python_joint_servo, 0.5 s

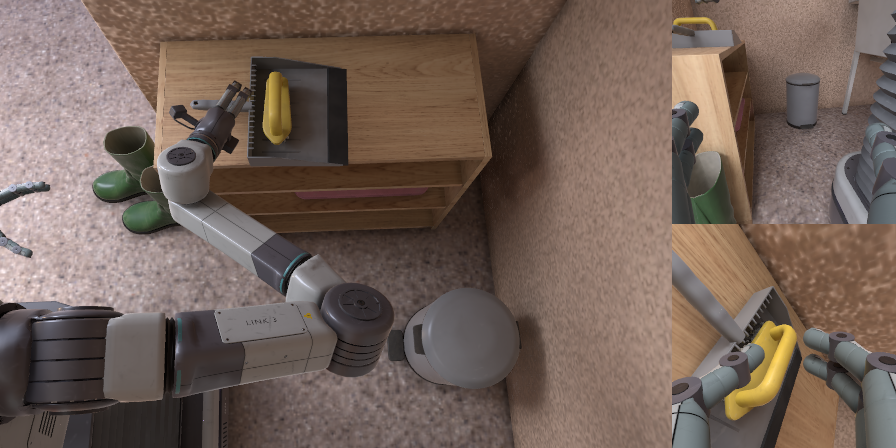R joints 20 72 -41 130 -14 -66 114, 602 -380 765, 82 -28 -49, 33 -47 82, 30, tips 0 -24 145, 12 23 147, -12 23 147. L joints 11 18 -8 92 103 -90 -11, 431 90 589, -15 -99 -7, -99 15 -8, 126, tips 0 75 145, 12 -74 147, -12 -74 147. Torso joints 123. Camera 88 -535 1676, 27 -3 -96, -4 -100 2
right.servo_j([0.348, 1.251, -0.720, 2.261, -0.240, -1.159, 1.988])
right.gripper.move(0.030)
right.move_thumb(0.000, -0.024, 0.145)
right.move_index(0.012, 0.023, 0.147)
right.move_middle(-0.012, 0.023, 0.147)
left.servo_j([0.196, 0.316, -0.137, 1.613, 1.802, -1.567, -0.185])
left.gripper.move(0.126)
left.move_thumb(0.000, 0.075, 0.145)
left.move_index(0.012, -0.074, 0.147)
left.move_middle(-0.012, -0.074, 0.147)
torso.move(0.123)

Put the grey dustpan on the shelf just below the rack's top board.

right.servo_j([0.298, 1.238, -0.803, 2.144, -0.640, -0.974, 1.952])
right.move_index(0.012, 0.023, 0.146)
